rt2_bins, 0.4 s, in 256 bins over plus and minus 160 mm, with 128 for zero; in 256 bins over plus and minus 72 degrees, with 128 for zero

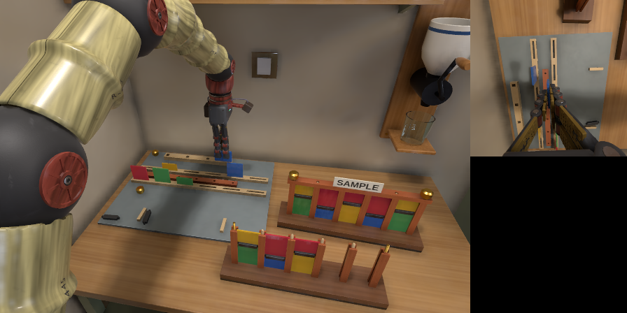R 664 315 976, 0 1 -100, -86 -51 -1, 4. Base. Camera 119 -228 1490, 61 55 -57, 66 -75 -2

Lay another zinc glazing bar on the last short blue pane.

0 109 39 140 128 128 127 255 128 128 128
